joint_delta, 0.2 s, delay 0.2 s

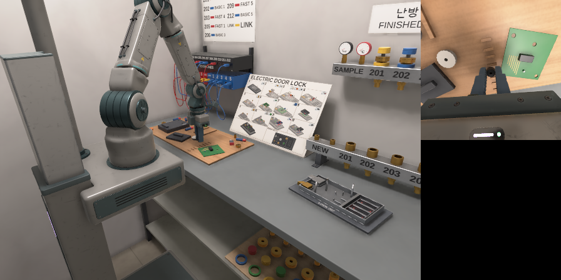R joints -35 34 -17 129 29 20 -1, 423 131 48, 1 0 -100, -12 -99 0, 15. Torso joints 544. Base. Camera -220 -750 511, 57 72 -40, 77 -64 -5

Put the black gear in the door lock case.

R619457470511461537421495 B500500500
